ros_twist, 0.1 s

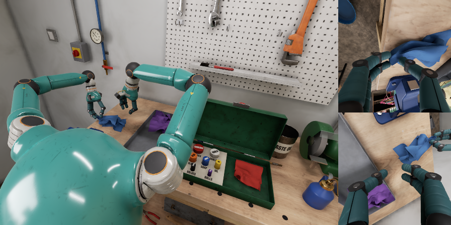R 453 85 161, 10 26 -96, 39 88 28, 28, tips 0 -23 146, 12 22 146, -12 22 147. L 490 313 37, -27 -31 -91, 13 -95 28, 16, tips 0 17 146, 12 -16 147, -12 -15 147. Base. Camera -237 -329 665, 81 22 -55, 30 -95 5

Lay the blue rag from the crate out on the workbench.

right_twist: {linear: {x: -0.005, y: -0.011, z: -0.001}, angular: {x: -0.02, y: 0.08, z: 0.00}}
right_gripper: {position: 0.029}
right_thumb: {thumb_x: 0.000, thumb_y: 0.000, thumb_z: 0.000}
right_index: {index_x: 0.000, index_y: 0.000, index_z: 0.000}
right_middle: {middle_x: 0.000, middle_y: 0.000, middle_z: 0.000}
left_twist: {linear: {x: -0.006, y: 0.019, z: 0.070}, angular: {x: 0.00, y: 0.00, z: 0.00}}
left_gripper: {position: 0.020}
left_thumb: {thumb_x: 0.000, thumb_y: 0.000, thumb_z: 0.000}
left_index: {index_x: 0.000, index_y: 0.000, index_z: 0.000}
left_middle: {middle_x: 0.000, middle_y: 0.000, middle_z: 0.000}
cmd_vel: {linear: {x: 0.000, y: 0.000}, angular: {z: 0.00}}
